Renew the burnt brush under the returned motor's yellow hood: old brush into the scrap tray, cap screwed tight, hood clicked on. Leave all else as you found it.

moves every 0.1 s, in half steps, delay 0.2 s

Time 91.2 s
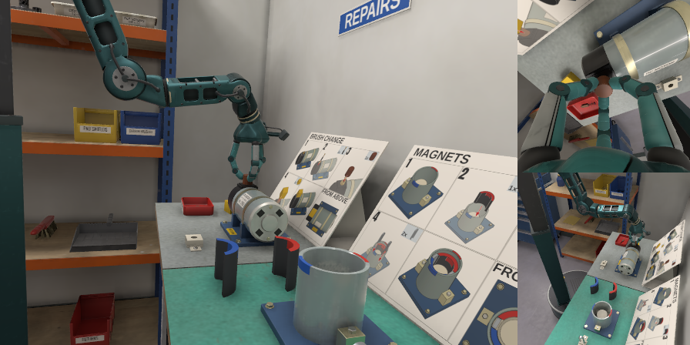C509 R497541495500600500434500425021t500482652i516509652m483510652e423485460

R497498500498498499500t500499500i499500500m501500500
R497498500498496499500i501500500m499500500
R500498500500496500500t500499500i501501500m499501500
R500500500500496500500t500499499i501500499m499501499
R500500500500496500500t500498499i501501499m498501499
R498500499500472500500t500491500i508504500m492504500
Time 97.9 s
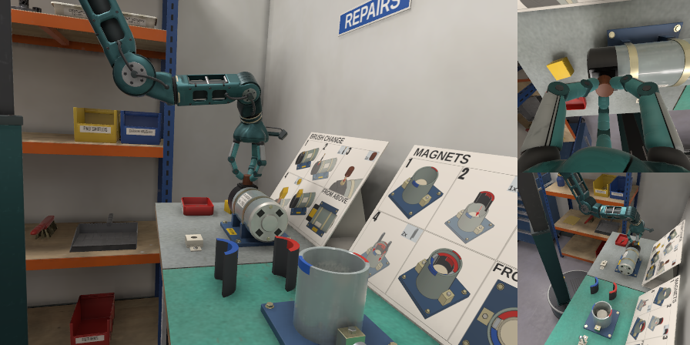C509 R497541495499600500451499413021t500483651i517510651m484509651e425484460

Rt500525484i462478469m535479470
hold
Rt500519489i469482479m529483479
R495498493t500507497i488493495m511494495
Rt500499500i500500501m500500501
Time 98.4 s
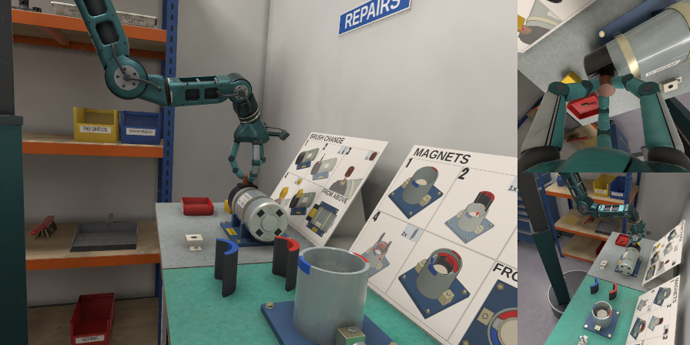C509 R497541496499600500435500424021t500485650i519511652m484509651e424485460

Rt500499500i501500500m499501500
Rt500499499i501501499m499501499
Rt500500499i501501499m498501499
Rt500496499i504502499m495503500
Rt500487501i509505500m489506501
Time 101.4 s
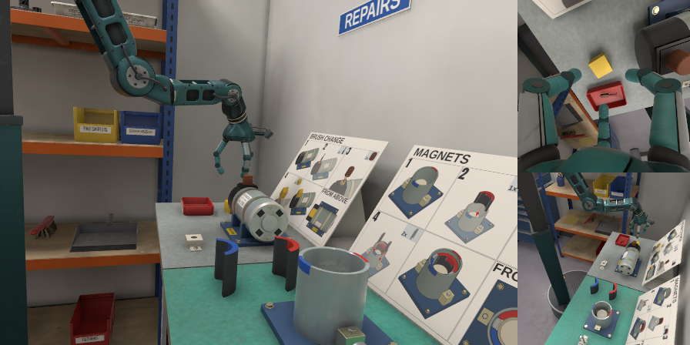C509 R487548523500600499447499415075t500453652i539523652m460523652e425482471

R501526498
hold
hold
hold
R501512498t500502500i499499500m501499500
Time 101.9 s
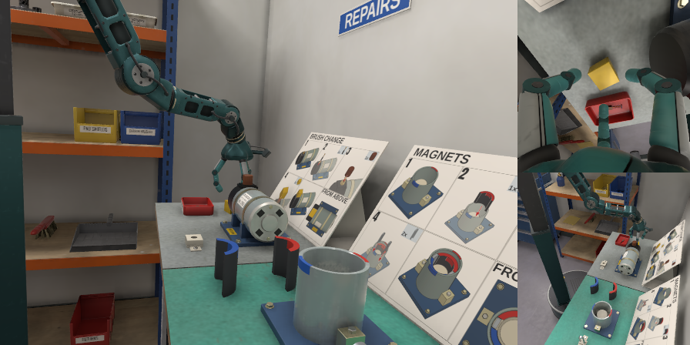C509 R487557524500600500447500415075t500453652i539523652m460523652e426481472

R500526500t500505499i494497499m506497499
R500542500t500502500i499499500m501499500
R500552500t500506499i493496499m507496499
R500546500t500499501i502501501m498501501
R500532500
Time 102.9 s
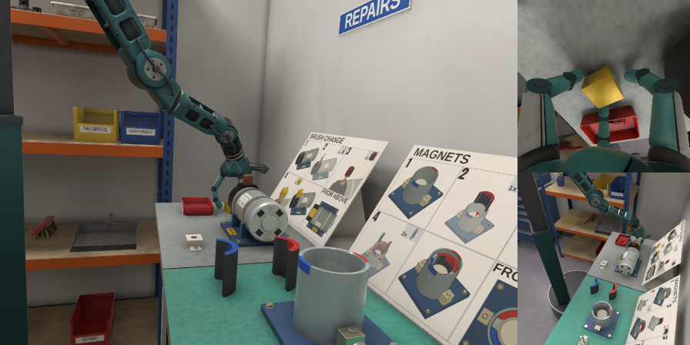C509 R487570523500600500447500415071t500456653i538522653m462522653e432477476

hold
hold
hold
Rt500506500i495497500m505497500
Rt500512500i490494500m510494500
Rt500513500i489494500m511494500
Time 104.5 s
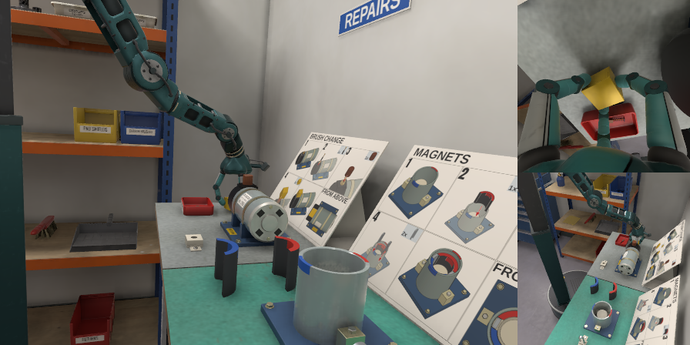C509 R487565523500600500447500415044t500469652i524514650m471517652e428480474

R500396500
R505398488500502500500
R513404469499506502500
R522424445499512502500
R532456420499516502500
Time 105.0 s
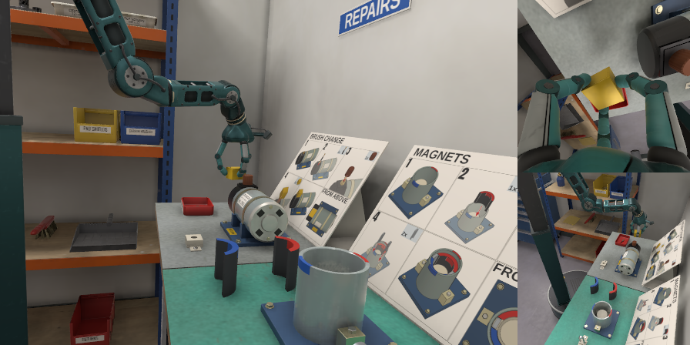C509 R488538520501600500446501416044t500469652i524514650m471517652e423483469

R536484405499518502500
R537496404499518502500
R531502422500514500500
R519508448500510500500
R509508474i467481479m540475472
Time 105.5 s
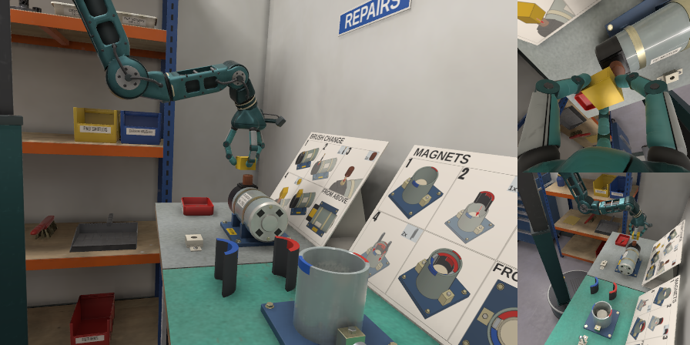C509 R496533498500600501434500425044t500469652i524514650m471517652e423485461

Rm540475472
Rm540475472
R500500500498500499500m540475472
Ri467482479m540475471
Ri467482479m540475471
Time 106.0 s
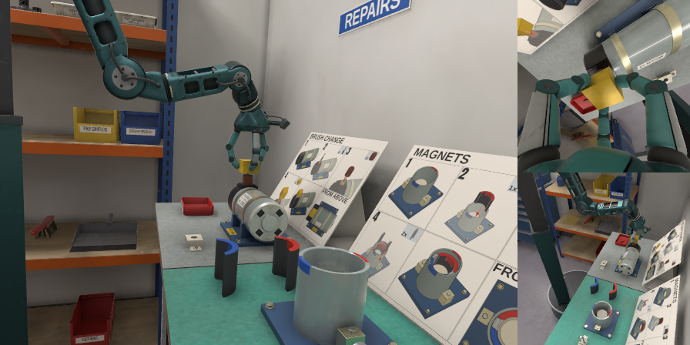C509 R497534494500600500432500427044t500469652i524514650m471517652e423485460

R502504501i467482479m540475471
R502512501500500503500m540475472
R503520500502502507500m540475472
R506528499504502508500i467482480m540475472
R506530499505500507500i467482480m540474472
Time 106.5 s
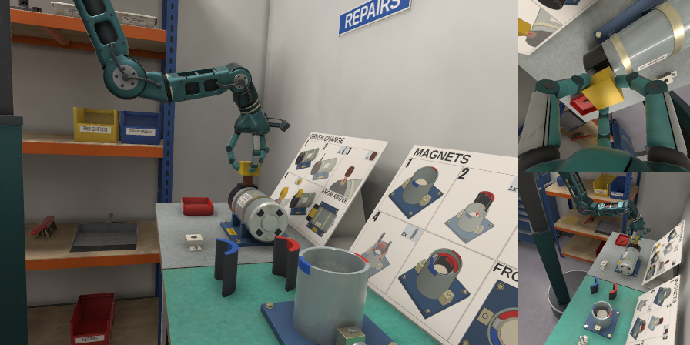C509 R497536494498600501432499427044t500469652i524514650m471517652e424485460

R503524500503500505500i467482480m540474472
R503516500i467482480m540474472
R500510500i467482480m540474472
R497506500i467482480m540474472
R493502502i467482480m540474472
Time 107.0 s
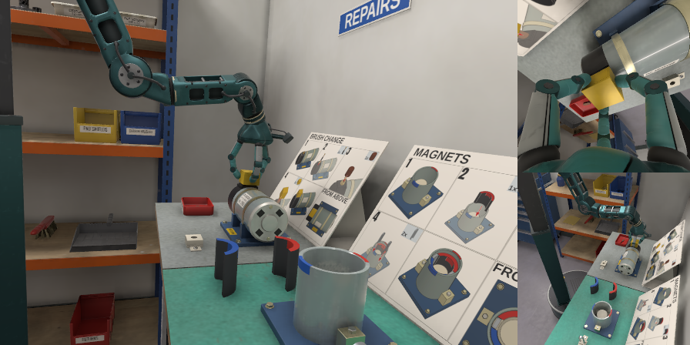C509 R498542494494600503432498427044t500469652i524514650m471517652e427484460

R491502505i467482480m540474472
R491504505i467482480m540474471
R492506504498500496500i467482480m540474471
R496508502495500491500t500533482i467482480m540474471
R497510500495500491500i467482480m540474471
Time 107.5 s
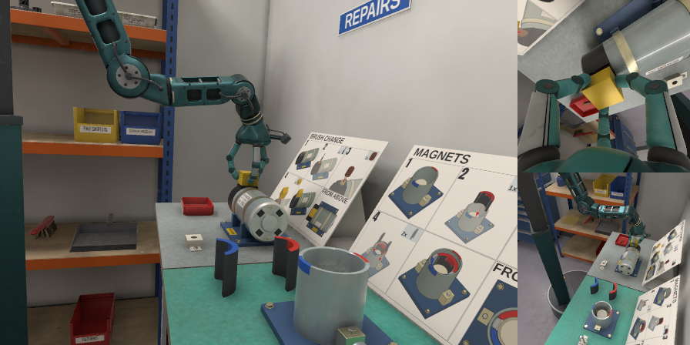C509 R497543495496600502431499427044t500469652i524514650m471517652e425484460

R498516499i467482481m540474471
R500520500i467483481m540474471
R500524500i467483481m539474471
R500526500t500532484i465480477m540477474
hold
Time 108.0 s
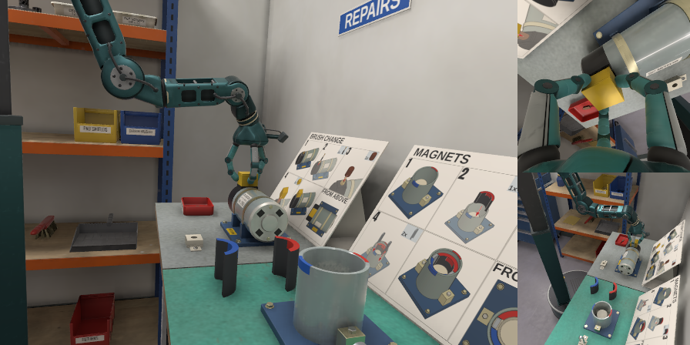C509 R497543495501600501431501427044t500469651i524514650m471517651e423485460

hold
R499516502
R497508500
R499500502
R499494502
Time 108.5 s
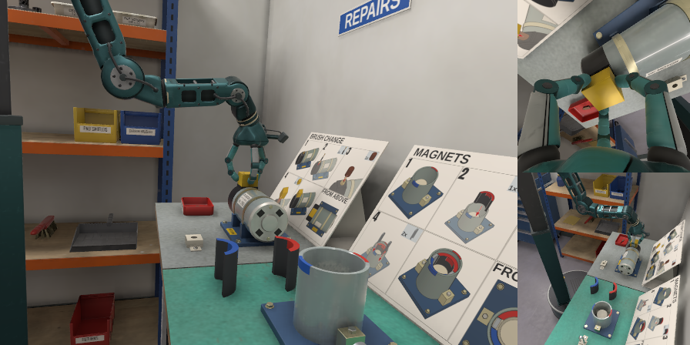C509 R497543495500600501431501427044t500469651i524514650m471517651e423485460

R497492500
hold
hold
R499496502t500525489i473484484m532482483
R499498502t500509497i490494496m512493496
Rt500499500i500500501m500500501
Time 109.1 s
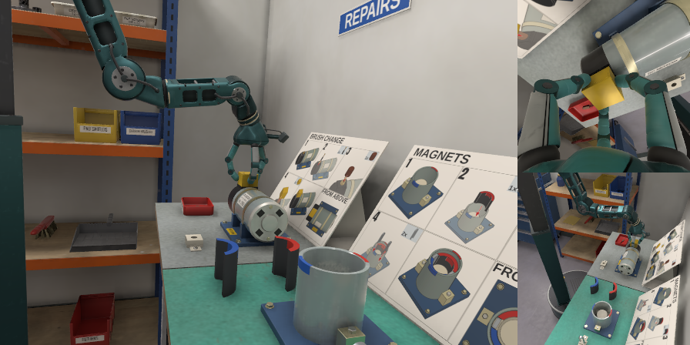C509 R497543495500600500431500427044t500469651i524514650m471517651e423485460

Rt500499500i501500500m499500500
R499500502t500499500i501501500m499501500
Rt500499499i501501499m499501499
Rt500495500i506503500m496503500
R500498500t500487500i515508500m489506500
R500486500t500484501i516509501m488507501
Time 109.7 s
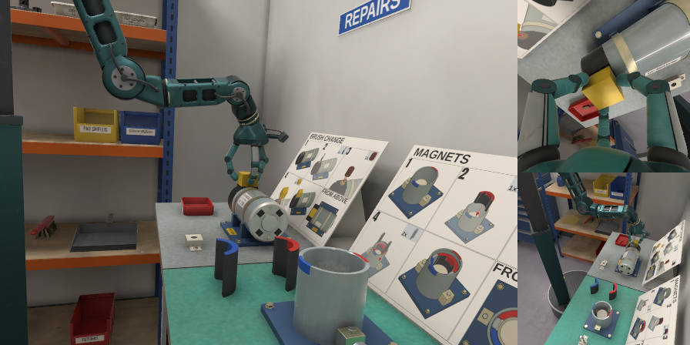C509 R497543495500600500431500427052t500465651i527516651m468518652e423485460

R500472500t500490501i511506501m492504501
R500456500t500497501
R498442499
R491434495
R478434492
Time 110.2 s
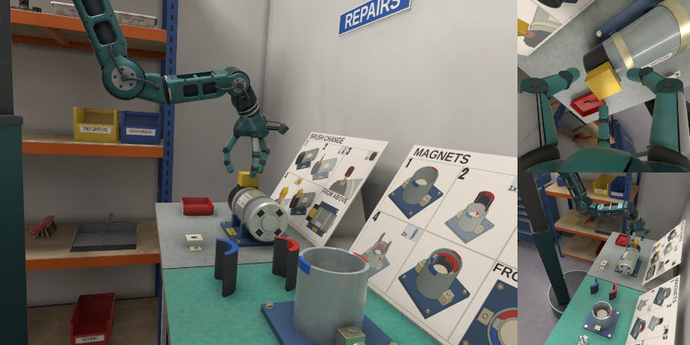C509 R496534495500600500431500427080t500452652i541524652m458524653e423485460

R455446486
R437460479
R427470476
R428474477
R444482483
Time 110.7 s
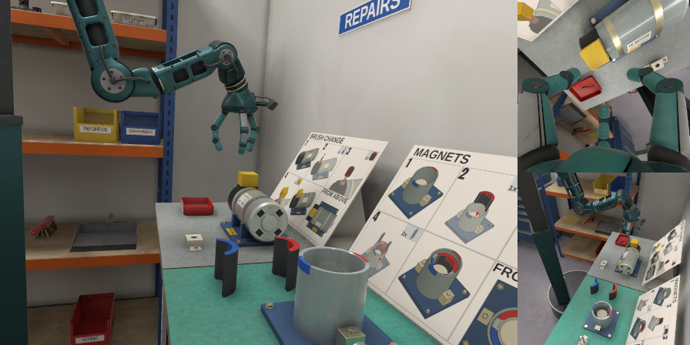C509 R484520491501600500431501427080t500452653i541524652m458524653e414488457

R465490489
R484496494
hold
hold
hold
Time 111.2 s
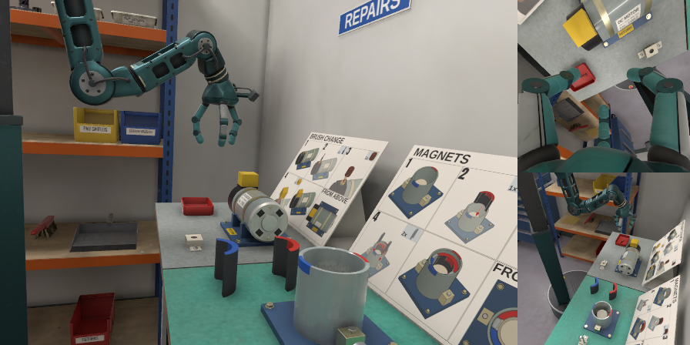C509 R475517488500600500431500427080t500452653i541524652m458524653e408490455

hold
hold
hold
hold
hold
hold
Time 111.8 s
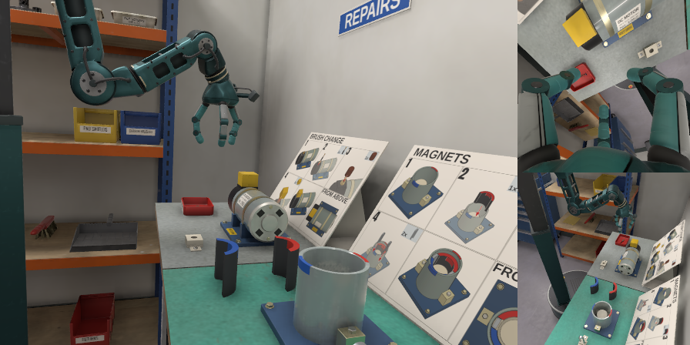C509 R475517488500600500431500427080t500452653i541524652m458524653e408489455

hold
hold
hold
hold
hold
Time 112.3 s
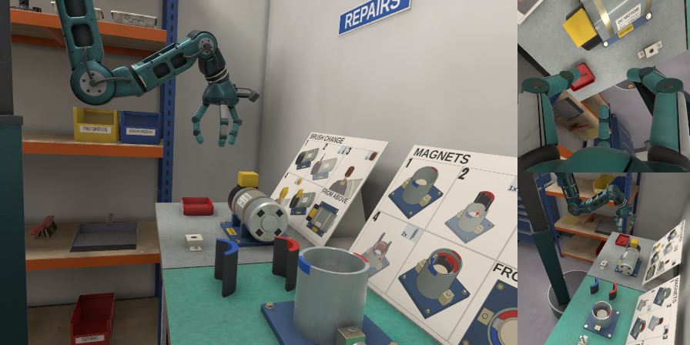C509 R475517488500600500431500427080t500452653i541524652m458524653e408489455

done
